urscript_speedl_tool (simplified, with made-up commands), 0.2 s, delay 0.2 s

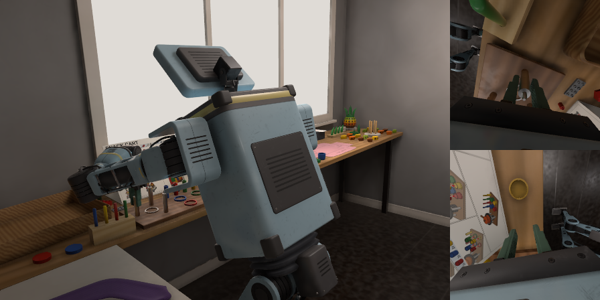R 28 491 1604, 0 100 -1, 77 0 -63, 33. L -389 506 1307, 1 100 1, -79 0 61, 25. Base. Camera 584, -1 22 97, 100 4 0

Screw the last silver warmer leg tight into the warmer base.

right: speedl(in_tool([0.000, 0.000, 0.000, 0.00, 0.00, 0.00]), a=5)
right: rq_move(178)
left: speedl(in_tool([0.000, -0.004, 0.001, 0.01, 0.00, 0.53]), a=5)
left: rq_move(227)
set_base([0.000, 0.000, 0.00])
